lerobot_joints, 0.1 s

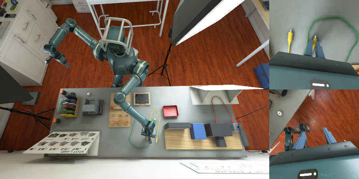R joints 4 123 13 106 127 -96 21, 340 -396 237, 0 0 -100, 0 -100 0, 60. L joints 99 -7 103 94 100 69 110, 470 528 17, 31 14 -94, 34 -94 -2, 11. Torso joints 254. Base. Camera 524 491 1143, -30 -24 -92, -53 85 -4
{"right_j1.pos": 4.2, "right_j2.pos": 123.1, "right_j3.pos": 13.2, "right_j4.pos": 106.1, "right_j5.pos": 126.7, "right_j6.pos": -95.9, "right_j7.pos": 20.8, "right_grip.pos": 54, "left_j1.pos": 99.0, "left_j2.pos": -7.2, "left_j3.pos": 103.0, "left_j4.pos": 93.7, "left_j5.pos": 100.4, "left_j6.pos": 68.8, "left_j7.pos": 109.6, "left_grip.pos": 10, "t1.pos": 254.0, "forward.pos": 0.0, "left.pos": 0.0, "turn_left.pos": 0.0}

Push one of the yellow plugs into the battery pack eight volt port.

{"right_j1.pos": 4.2, "right_j2.pos": 123.2, "right_j3.pos": 13.2, "right_j4.pos": 106.2, "right_j5.pos": 126.7, "right_j6.pos": -95.9, "right_j7.pos": 20.8, "right_grip.pos": 54, "left_j1.pos": 101.8, "left_j2.pos": -8.2, "left_j3.pos": 100.6, "left_j4.pos": 95.0, "left_j5.pos": 97.5, "left_j6.pos": 71.3, "left_j7.pos": 110.2, "left_grip.pos": 0, "t1.pos": 254.1, "forward.pos": -0.1, "left.pos": 0.1, "turn_left.pos": 0.0}
